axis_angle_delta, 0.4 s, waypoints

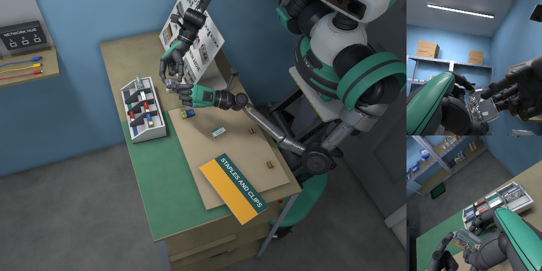R 557 -128 1077, 17 85 -51, 75 -44 -49, 35, tips 15 22 124, 24 72 126, 6 72 125, -10 40 66, -22 39 59. L 555 -97 1065, 67 -67 -32, -64 -31 -71, 42, tips 15 -8 124, 15 -86 126, 6 -45 63, -10 -42 56, -22 -41 51. Base. Camera 756 674 1926, -21 -53 -82, -94 34 3

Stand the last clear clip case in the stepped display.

right position: 0.0 0.0 0.0; rotation: 0.60 -0.39 -0.70 0.1; gripper: 2.5; thumb: 0.0 0.5 0.0; index: 0.0 -0.7 -0.1; middle: 0.0 -0.5 0.0; ring: 0.0 0.0 0.0; little: 0.0 0.0 0.0
left position: 0.0 0.0 0.0; gripper: 2.7; thumb: 0.1 -1.3 0.0; index: 0.1 1.3 -0.1; middle: 0.0 0.0 0.0; ring: 0.0 0.0 0.0; little: 0.0 0.0 0.0
base: 0.0 0.0 0.0
